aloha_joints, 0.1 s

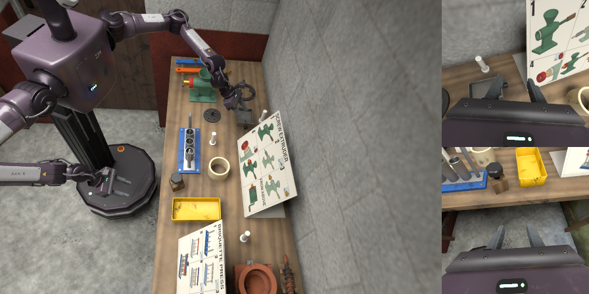R joints 5 99 -71 136 20 -21 -115, 350 -268 76, 66 27 -71, 37 -93 0, 47. L joints 77 53 -89 86 -37 -26 -73, 697 278 163, 71 -2 -70, -3 -100 1, 52. Torso joints 758. Base. Camera 764 -614 1162, -9 55 -83, 94 33 12
[1.343, 0.932, -1.546, 1.504, -0.647, -0.458, -1.267, 0.47, 0.093, 1.722, -1.233, 2.367, 0.351, -0.364, -2.016, 0.43, 0.758, 0.000, 0.000, 0.000]

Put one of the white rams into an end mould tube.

[1.343, 0.871, -1.526, 1.334, -0.666, -0.469, -1.232, 0.47, 0.093, 1.722, -1.233, 2.367, 0.351, -0.363, -2.015, 0.43, 0.758, 0.000, 0.000, 0.000]
